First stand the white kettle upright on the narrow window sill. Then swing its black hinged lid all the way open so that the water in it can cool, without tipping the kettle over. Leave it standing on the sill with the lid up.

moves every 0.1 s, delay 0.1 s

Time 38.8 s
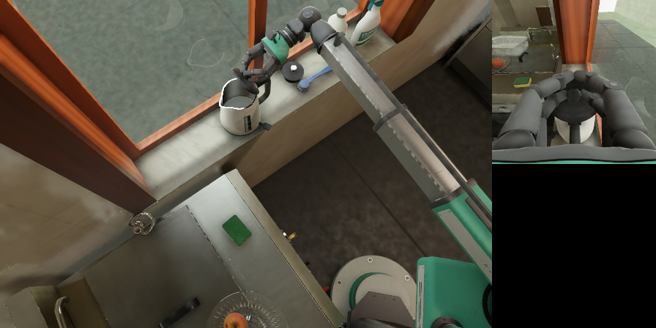C573 R500744402423532445442500581000t518493645i518507645m482515647r482483647e561724415

R513498509
R511499507
R509500506500500500500
R505500503t500497500i500502500m500498499r500502499
Rt500487501i500512501m500505500r500495500
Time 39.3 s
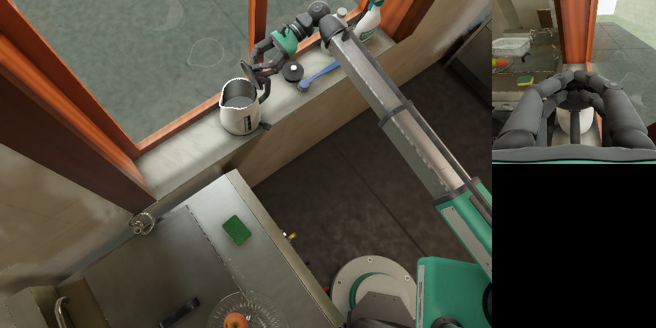C573 R506743406423531445442501581000t518493646i518507646m482515647r482483646e566724418

Rt500482501i500518501m500510500r500491500
Rt500484500i500517501m500511500r500490500
Rt500491500
Rm500504500r500497500
R500500500m500501500
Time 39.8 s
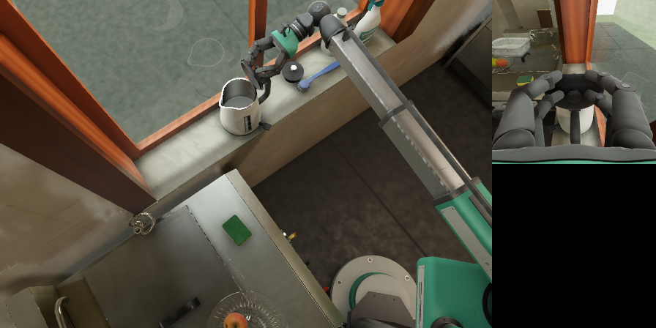C573 R506743406423531445442500581034t518475646i518525647m482526647r482474646e566724418

hold
hold
R510502504501500499500t500496500i500504500m500503500r500497500
R522505506501501498500m500504500r500496500
R531506500502506497500t500492500i500508500m500508500r500492500
R535507491502512497500t500497500i500503500m500504500r500497500
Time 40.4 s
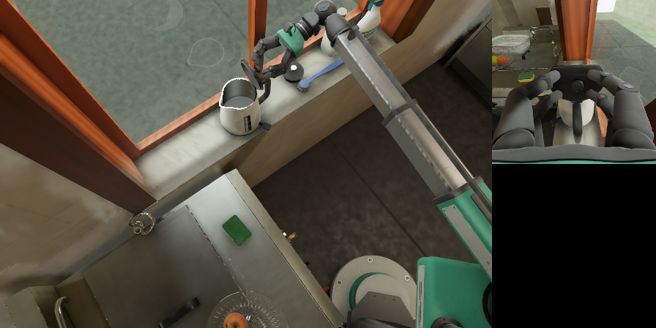C573 R512745408422533447444501583042t518471647i518529647m482529647r482471646e570724419

R535506482502515497500t500492500i500508500m500508500r500492500
R532506476502516497500t500497500i500504500m500504500r500496500
R531506470501515497500t500491500i500509500m500509500r500491500
R530505466501512497500t500497500i500503500m500503500r500496500
R524505470501508498500t500493500i500507500m500507500r500493500
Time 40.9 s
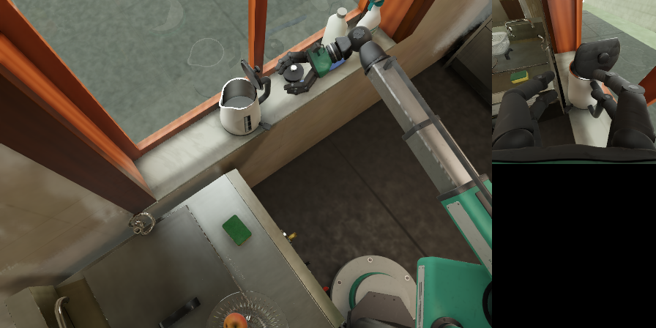C573 R532749394412540473470500595062t518461647i518539647m482539647r482461646e597724388

R516503477
R508502488500501499500
hold
hold
hold
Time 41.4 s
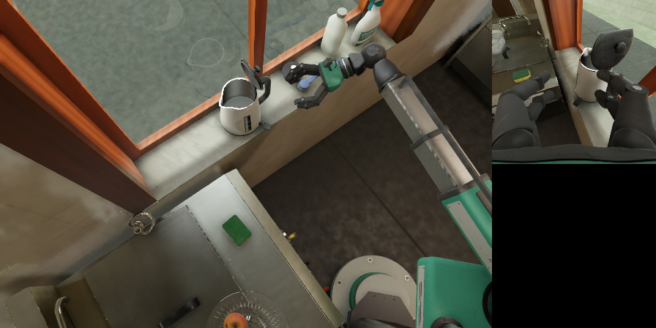C573 R537749388412541476474500596070t518457647i518543647m482543647r482457646e602724380

R500500500
hold
hold
hold
hold
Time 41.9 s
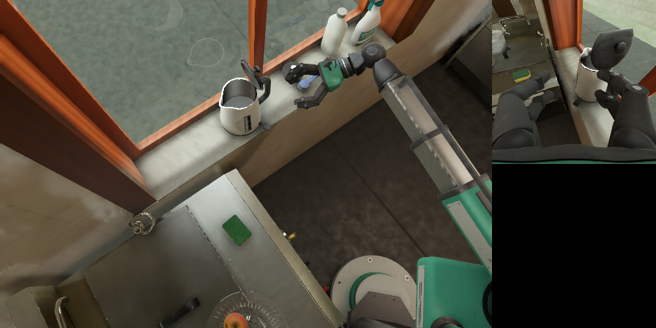C573 R537750388412541476473500596070t518457647i518543647m482543647r482457646e602724380

hold
hold
hold
hold
hold
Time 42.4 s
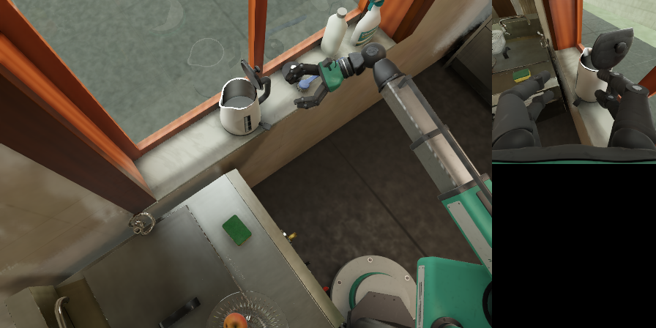C573 R537750388412541476473500596070t518457647i518543647m482543647r482457646e602724380

done
